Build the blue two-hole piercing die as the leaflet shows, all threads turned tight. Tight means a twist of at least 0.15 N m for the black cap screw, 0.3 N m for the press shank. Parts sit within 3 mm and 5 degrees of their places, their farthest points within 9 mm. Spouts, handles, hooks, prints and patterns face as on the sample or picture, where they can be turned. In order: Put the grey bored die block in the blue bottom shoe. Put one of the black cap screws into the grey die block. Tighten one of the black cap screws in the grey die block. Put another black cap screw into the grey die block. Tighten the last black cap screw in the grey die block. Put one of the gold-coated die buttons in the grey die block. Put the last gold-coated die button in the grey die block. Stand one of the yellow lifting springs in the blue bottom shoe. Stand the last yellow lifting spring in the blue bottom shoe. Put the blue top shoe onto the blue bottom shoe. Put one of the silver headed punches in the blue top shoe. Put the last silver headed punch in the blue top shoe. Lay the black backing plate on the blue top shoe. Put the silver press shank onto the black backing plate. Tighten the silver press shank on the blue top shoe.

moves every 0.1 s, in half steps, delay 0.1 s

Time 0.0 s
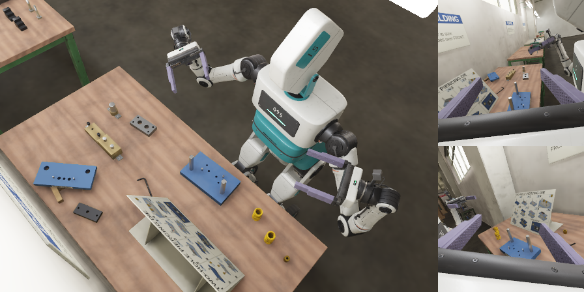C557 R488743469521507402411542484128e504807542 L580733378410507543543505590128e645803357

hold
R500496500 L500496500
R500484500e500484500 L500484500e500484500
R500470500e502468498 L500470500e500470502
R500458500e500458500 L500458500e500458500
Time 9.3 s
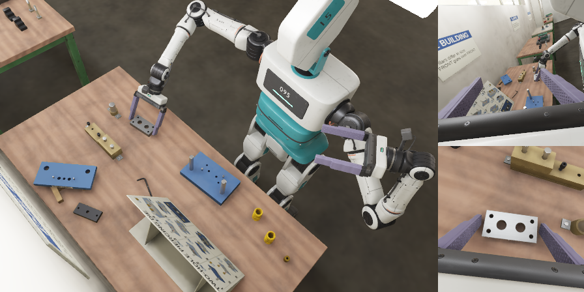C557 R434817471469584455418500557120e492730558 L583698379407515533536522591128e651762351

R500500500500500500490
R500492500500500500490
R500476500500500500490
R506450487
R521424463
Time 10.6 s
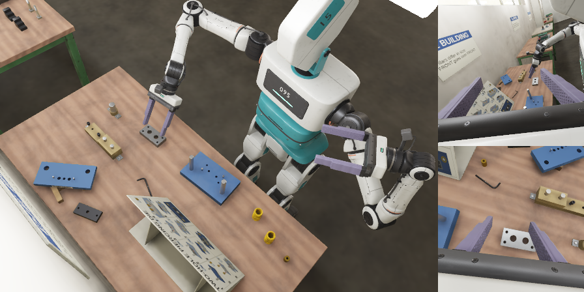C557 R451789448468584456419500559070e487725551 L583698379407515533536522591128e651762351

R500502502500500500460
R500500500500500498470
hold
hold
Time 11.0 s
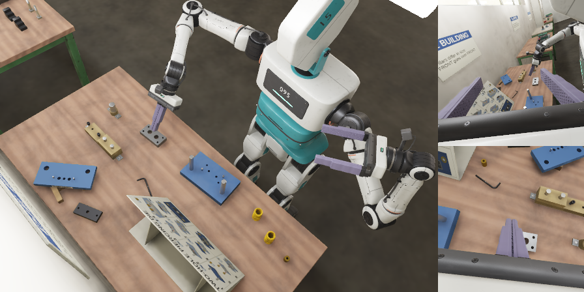C557 R451790448468584456419500559001e486725551 L583698379407515533536522591128e651762351

R496512510500502500540
R491528519500504500540
R484548534502506498540
R478560543502506498540
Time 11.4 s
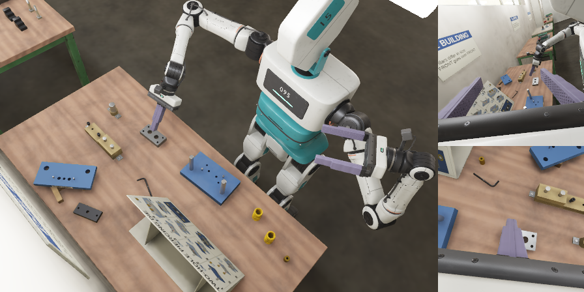C557 R450791449468584457420500560000e487726552 L583698379407515533536522591128e651762351

R481552539500506500540
R487534526500504500540
R494516513500502500540
R497506504500500500540
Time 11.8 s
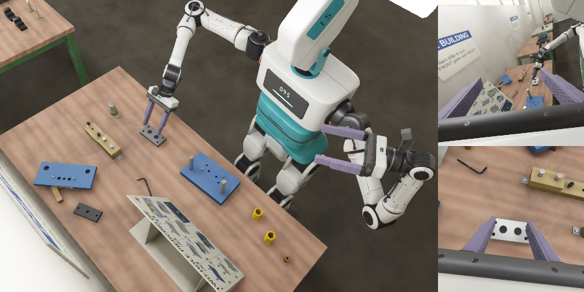C557 R446803458466585459423500563078e489728555 L583698379407515533536522591128e651762351

R500500500500500500531
hold
hold
hold
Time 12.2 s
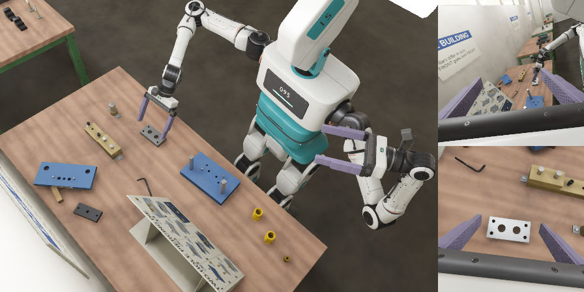C557 R446804458466585459423500564128e490728556 L583698379407515533536522591128e651762351

hold
R500500498
hold
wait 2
R500514500
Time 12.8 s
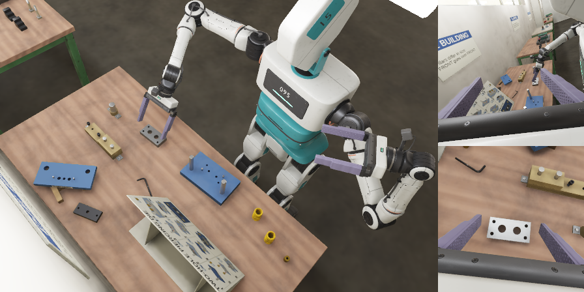C557 R446803458466585459423500564128e489728555 L583698379407515533536522591128e651762351

R500532502
R500548502
R500554502502500500500
R500546500
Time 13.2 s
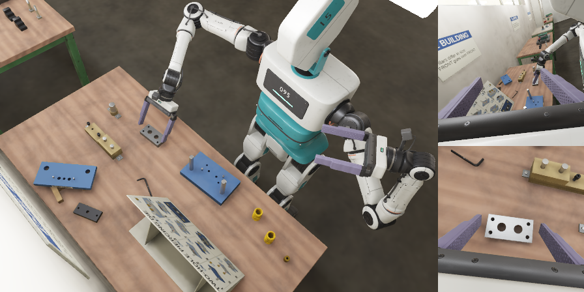C557 R446811458466585459423500564128e489729554 L583698379407515533536522591128e651762351

R502532500
R500516502
hold
hold
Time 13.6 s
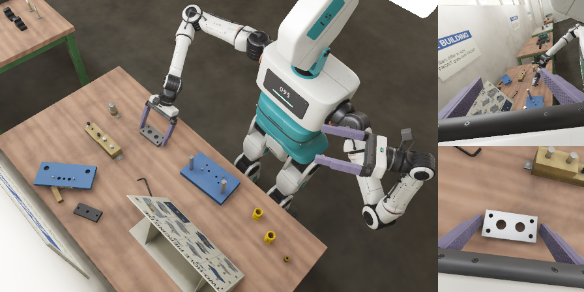C557 R446817458466585460423500564128e487731552 L583698379407515533536522591128e651762351

R500498498500500500460
R500498498500500500460
R502500500500500500460
hold
R500500500500500500460
R500500500498500500490
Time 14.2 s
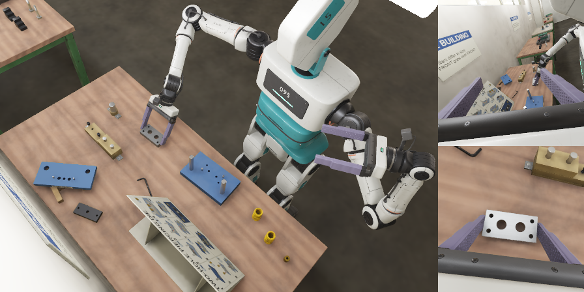C557 R446817458466585460423500564112e487731552 L583698379407515533536522591128e651762351

R500498500498500500490
R498484500500500500490
R501466496
R510436477
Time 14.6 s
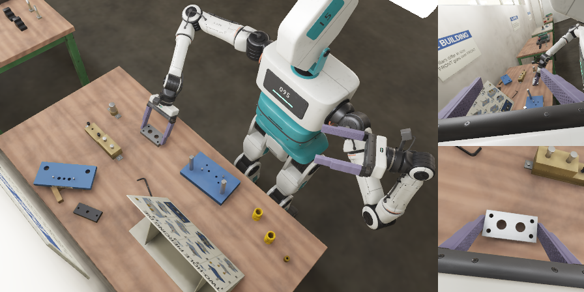C557 R446817459467586460423500564112e488731552 L583698379407515533536522591128e651762351

R525414460e490478488
R536410443
R544418434
R548424431
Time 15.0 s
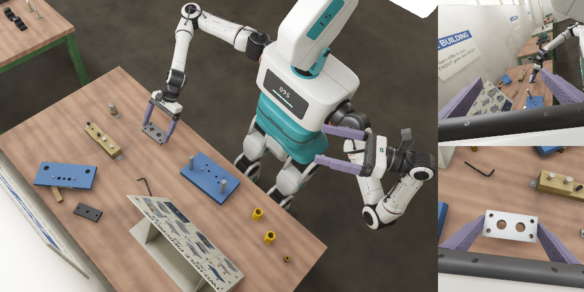C557 R452800449467585460423499564112e486727550 L583698379407515533536522591128e651762351

R552426434
R558432435
R565440438e478474439
R573448442e481468436
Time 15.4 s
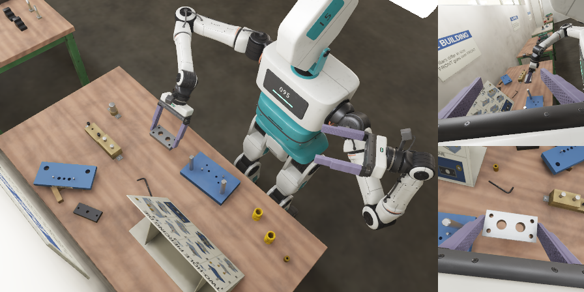C557 R464786435466585460423499564112e480724538 L583698379407515533536522591128e651762351

R581454445
R588462450
R591472455
R595482457
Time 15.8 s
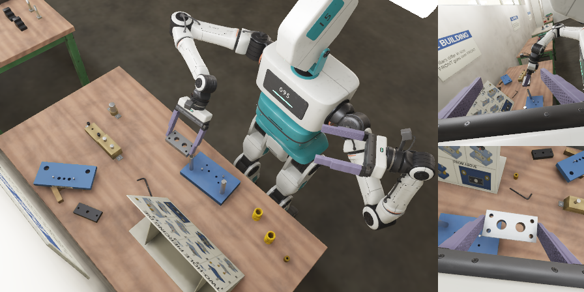C557 R482778423466585460423499564112e476718522 L583698379407515533536522591128e652762351

R596490460e502480407
R596504462e506484406
R591522465e513498403
R573552474e512522419
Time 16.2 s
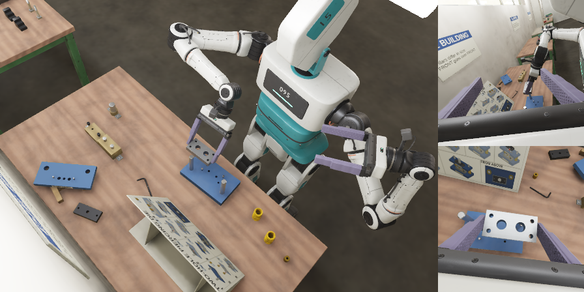C557 R503778414466585460423500564112e476714501 L583698379407515533536522591128e651762351

R552576483e511544437
R528588493e504554464
R511588498e503554480
R502566500e502538490
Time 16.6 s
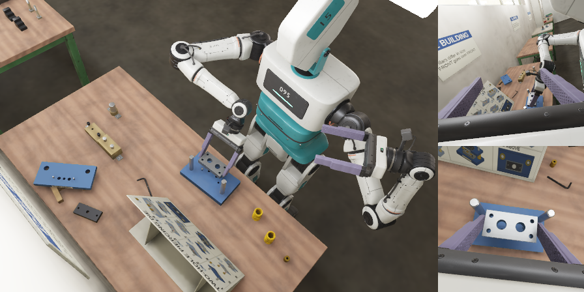C557 R512796410466585459423500564112e479722486 L583697379407515533536522591128e651762351

R499540504e500522500
R500514502
hold
hold
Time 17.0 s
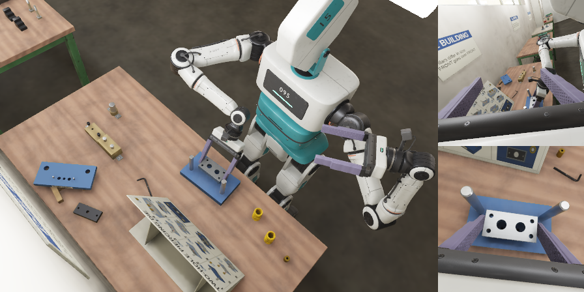C557 R512804410467585459423500563112e479729484 L583698379407515533536522591128e652762351

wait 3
R500494502
hold
R502494502
hold
hold
R502506502
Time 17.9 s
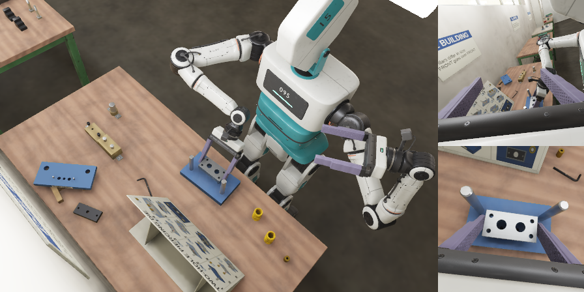C557 R512804411467585460423500563112e479729485 L583698379407515533536522591128e652762351

R503516505498498502500
R503518505
R502516502
R500520500
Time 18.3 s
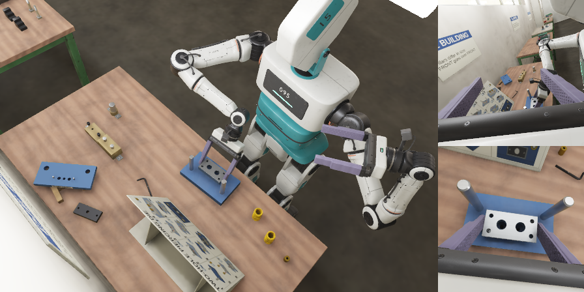C557 R512807411466584458422500563112e479731485 L583698379407515533536522591128e651762351

R500528500
R498532500
R496538497
hold
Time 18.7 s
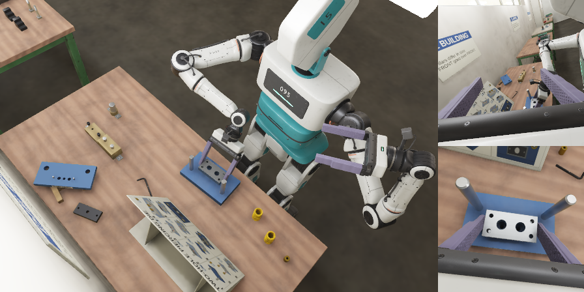C557 R512809411466584457422500563112e479733485 L583697380407515533536522591128e651762351

hold
hold
hold
R498518500
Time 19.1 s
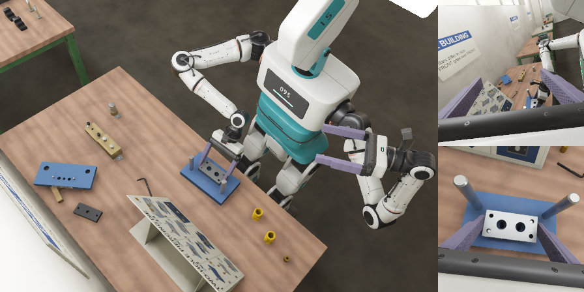C557 R512810411466584458422501563112e479733485 L583698379407515533536522591128e651762351

R498510500
R500500502
R500498502502500498510
R500496500500500500508
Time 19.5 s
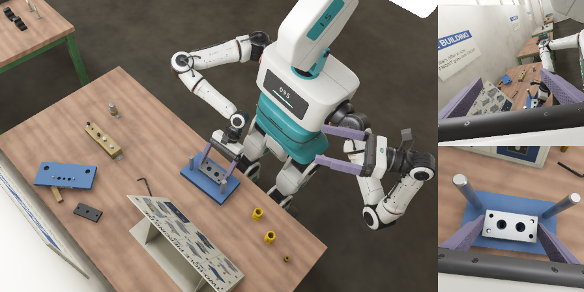C557 R512810411467585458422500563112e479734485 L583698379407515533536522591128e652762351

R500496500500500500500
R502498502
R502500502e500492498
R502486502
